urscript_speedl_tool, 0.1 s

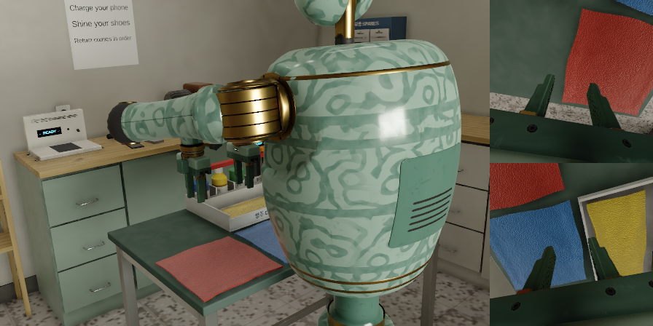R -22 446 1352, 0 100 -1, -59 1 81, 46. L -162 446 1246, -1 100 0, 60 1 -80, 46. Base. Camera 610, -1 27 96, 100 5 0

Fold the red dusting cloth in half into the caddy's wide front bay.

speedl(in_tool([0.000, 0.000, 0.000, 0.00, 0.00, 0.00]), a=5) # right
rq_move(148) # right
speedl(in_tool([0.000, 0.000, 0.000, 0.00, 0.00, 0.00]), a=5) # left
rq_move(148) # left
set_base([0.000, 0.000, 0.00])
